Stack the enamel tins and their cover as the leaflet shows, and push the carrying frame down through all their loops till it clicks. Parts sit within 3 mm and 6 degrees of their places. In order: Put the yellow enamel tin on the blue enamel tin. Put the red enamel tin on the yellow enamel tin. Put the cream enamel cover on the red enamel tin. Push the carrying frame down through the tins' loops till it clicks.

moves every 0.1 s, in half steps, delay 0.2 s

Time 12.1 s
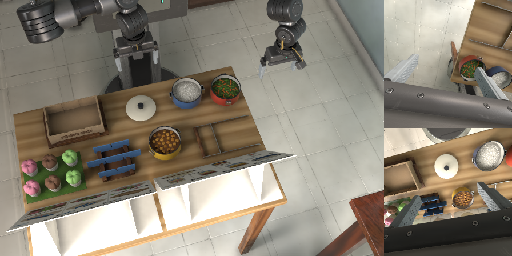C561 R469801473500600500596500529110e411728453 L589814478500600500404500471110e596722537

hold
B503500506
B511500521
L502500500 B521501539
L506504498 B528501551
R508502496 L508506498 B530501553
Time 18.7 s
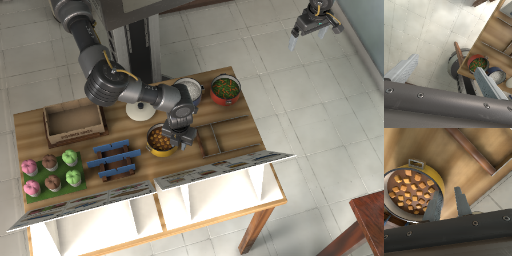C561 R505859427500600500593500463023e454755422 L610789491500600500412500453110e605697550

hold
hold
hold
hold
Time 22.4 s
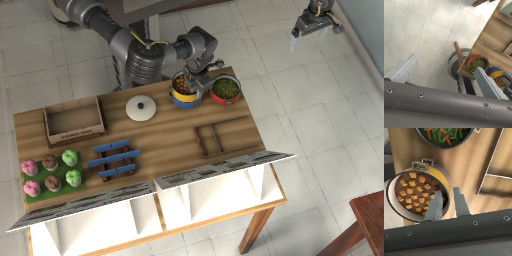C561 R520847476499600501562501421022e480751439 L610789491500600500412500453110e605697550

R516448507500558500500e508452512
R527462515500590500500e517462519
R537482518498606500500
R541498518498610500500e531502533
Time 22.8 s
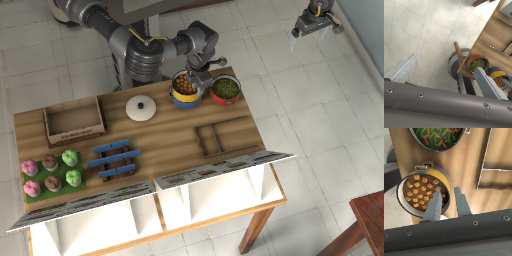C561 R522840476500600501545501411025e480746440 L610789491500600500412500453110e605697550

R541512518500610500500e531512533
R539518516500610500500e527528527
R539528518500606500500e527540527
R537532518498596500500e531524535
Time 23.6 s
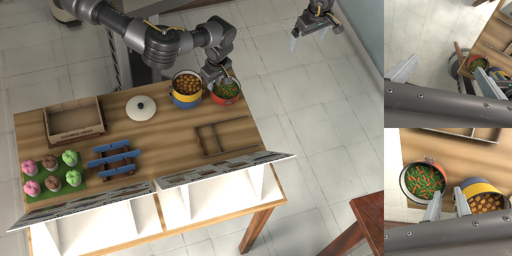C561 R537844483499600500420499440025e491751452 L610789491500600500412500453110e605697550

hold
hold
hold
R500528500500504500500
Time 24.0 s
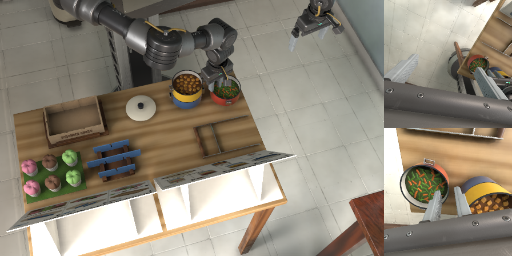C561 R537847484500600500418500443025e492752452 L610789491500600500412500453110e605697550

R500554500500508500500
R498562502
R500552502
R500532500
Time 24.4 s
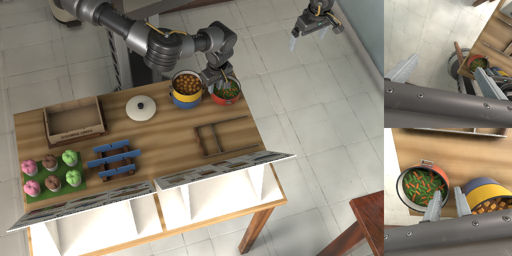C561 R537854484500600500416500446025e492759453 L610789491500600500412500453110e605697550

hold
R500500500
R498500500500502500474
hold
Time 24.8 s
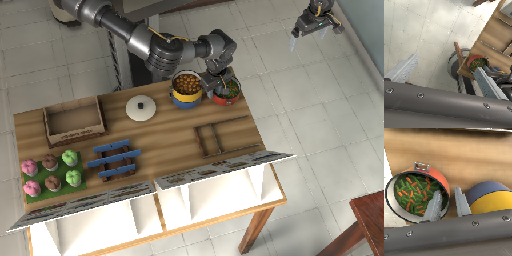C561 R537859484500600500416500446025e492762454 L610789491500600500412500453110e605697550

R500500500500500500500
hold
hold
hold
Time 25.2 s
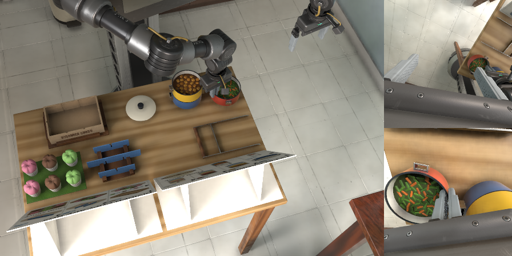C561 R537859484500600500416500446003e492762454 L610789491500600500412500453110e605697550

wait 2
R500476502
R500448500
R502412498500494498500
R504386494500484498500
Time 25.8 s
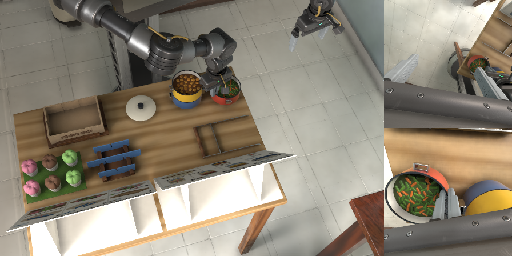C561 R537857484500600500416500446003e492761454 L610789491500600500412500453110e605697550

R507380484502452500500
R511392472502420500500e486400495
R501418466500402500500e482410495
R487440469500394498500e476426489
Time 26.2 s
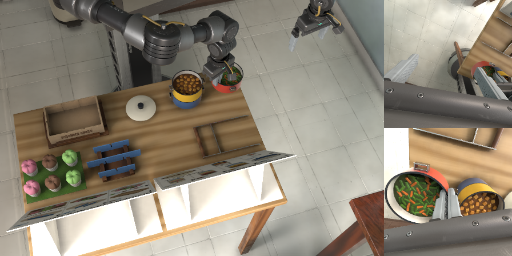C561 R538835482500600500430500429003e491746452 L610789491500600500412500453110e605697550

R473460477500394500500e471442485
R469470483502394498500e471450485
R466482495502394498500
R460490504502396500500
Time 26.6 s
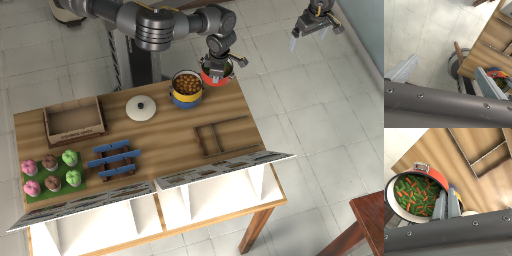C561 R535824476499600499496499400003e487730450 L610789491500600500412500453110e605697550

R444502506500414500500
R434510505502438500500
R448516502502466502500
R472516499
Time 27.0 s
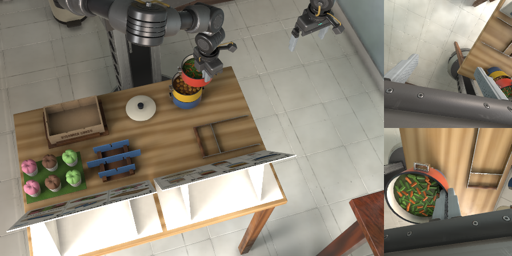C561 R526824476501600499559498419003e482723448 L610789491500600500412500453110e605697550

R492510500
hold
hold
hold
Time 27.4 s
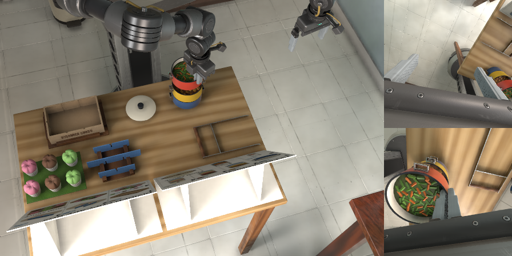C561 R521827476500600499566499425003e479724445 L610789491500600500412500453110e605697550

hold
hold
R498512500
R500526500502500502500
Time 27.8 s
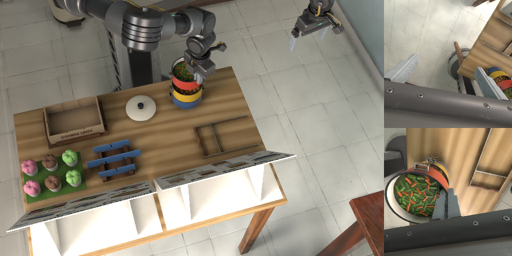C561 R521826476500600499566499425003e479724445 L610789491500600500412500453110e605697550

R500534500
R500532498
R498526500
R498518502
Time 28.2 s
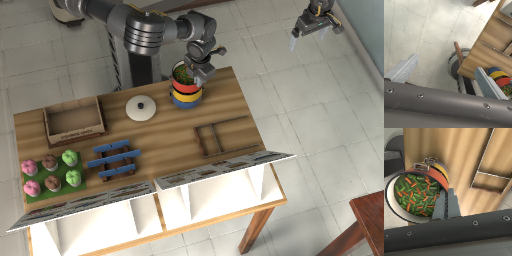C561 R521833476500600500566500425003e481729444 L610789491500600500412500453110e605697550

hold
R498502502500500500520
hold
hold
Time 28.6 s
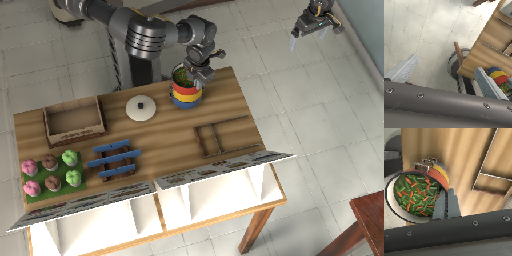C561 R521835476500600500566500425003e481731444 L610789491500600500412500453110e605697550

hold
R500500500
hold
hold
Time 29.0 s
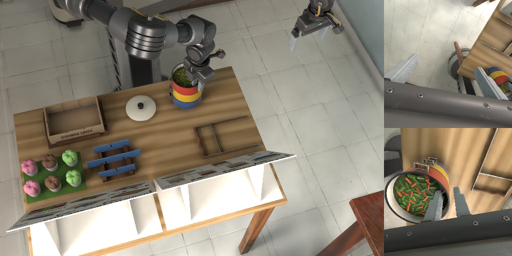C561 R521836476500600500566500425023e481731444 L610789491500600500412500453110e605697550

hold
R496478500500500500523
R486460499500498500500
R452456496500484500500
R418468493500468500500e449456470
R390488491500446500500e440470460
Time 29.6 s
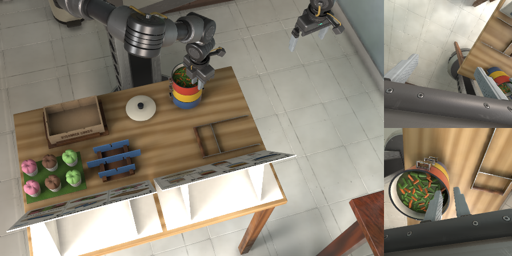C561 R519831476500600500567500426032e478726443 L610789491500600500412500453110e605697550

R375510489500428500500e440488456
R371526489500418500500e442508454
R375534489500416502500e448524456
R380544491500416502500e450542452
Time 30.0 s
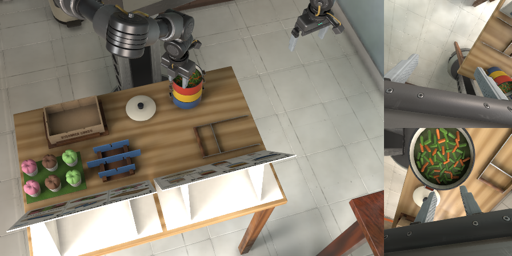C561 R500829475500600500588499452046e469722437 L610789491500600500412500453110e605697550

R386552493500420502500e454560454
R410562494500438502500e464574459
R440568494500460502500e477584471
R470566497500480500500e485578481
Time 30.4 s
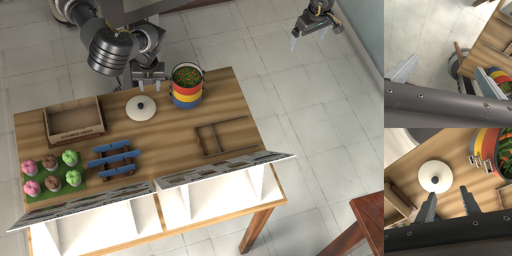C561 R473839473500600500599500515046e457734425 L610789491500600500412500453110e605697550

R490554500500492500500
R500530500
hold
R500500500
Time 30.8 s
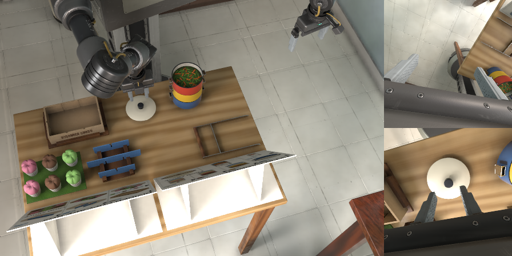C561 R467851472500600500596500528046e455747423 L610789491500600500412500453110e605698550

hold
hold
R502528500
R502554500e482576491
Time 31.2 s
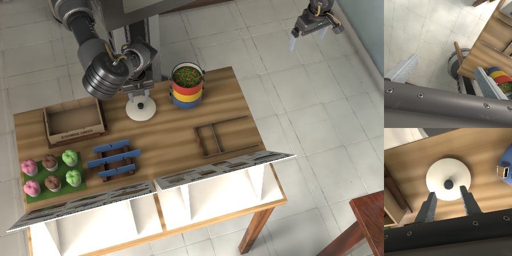C561 R467851472500600500596500528046e455747423 L610789491500600500412500453110e605698550

R500564500e474590489
R498554498e474576495
R498532500e486544499
R500512502e494520500
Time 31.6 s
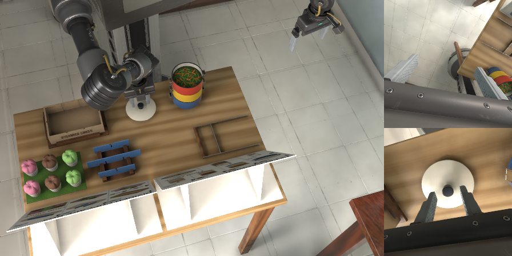C561 R467861472500600500596500528046e452759422 L610789491500600500412500453110e605697550

hold
R500500500500500500460
R500498498500500500460
R500500498500500500460
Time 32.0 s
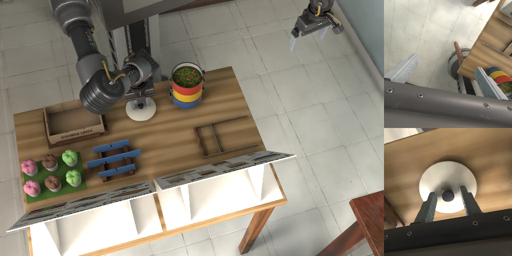C561 R467864472500600500596500528046e450765421 L610789491500600500412500453110e605697550

R500500500500500500460
R500500502500500500471
hold
hold
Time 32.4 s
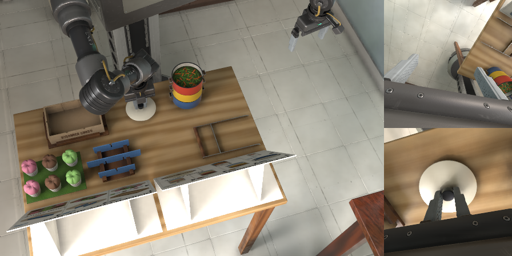C561 R467864472500600500596500528022e450765421 L610789491500600500412500453110e605697550

hold
R498478500
R498454500
R500420500
R500402500500498500500
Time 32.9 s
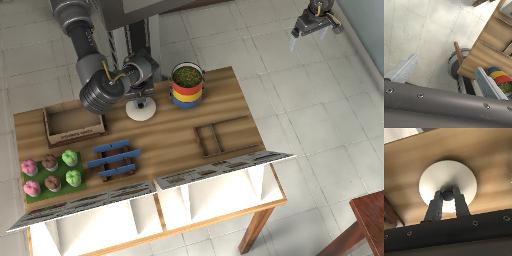C561 R467863472500600500596500528022e450764421 L610789491500600500412500453110e605697550

R500414500500496500500
R500444502500494500500e506436508
R502462504500492502500e537400528
R502466504500492502500e569348563
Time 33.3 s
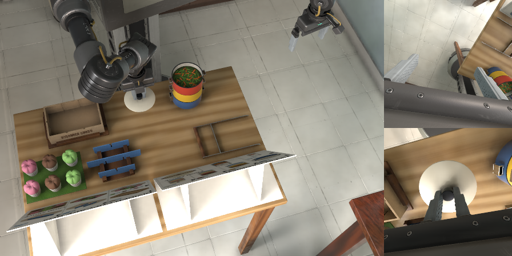C561 R467846472501600500596499529022e451747421 L610789491500600500412500453110e605697550

R504470502500494500500e578344589
R506474500500496500500e568372595
R508474500502494500500e550406584
R520462503502486500500e520426559
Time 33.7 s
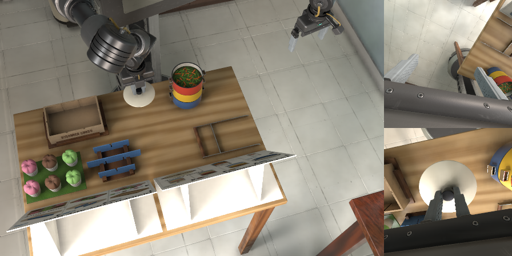C561 R468838473500600500594500534022e466717437 L610789491500600500412500453110e605697550

R547440512500476500500e487438531
R575430519500466500500e473454513
R595432526500462500500e487464517
R605444532500464500500e513470535
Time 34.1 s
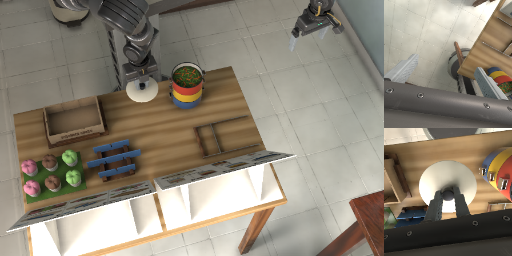C561 R474829474500600500589500546022e466704446 L610789491500600500412500453110e605697550

R613456533500466500500e534476551
R607472532500472500500e540490550
R591488526500482498500e537512526
R567500519500492498500e530528505
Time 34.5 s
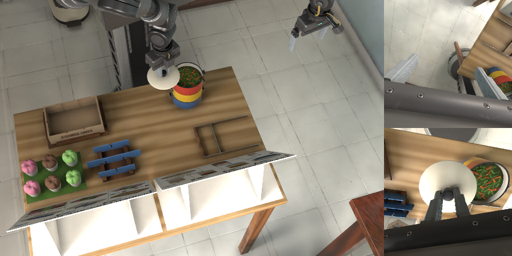C561 R496818480499600500575501566022e471699454 L610789491500600500412500453110e605697550

R536510510
R514512503
R502508500
hold
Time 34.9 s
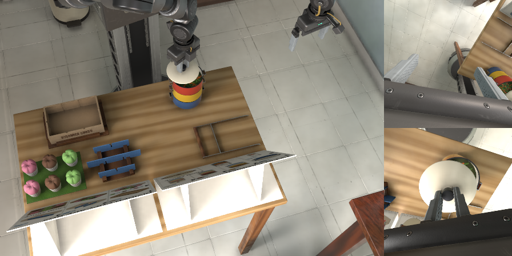C561 R508819484499600500571500571022e476704455 L610789491500600500412500453110e605697550

hold
hold
R510510510
R519520517
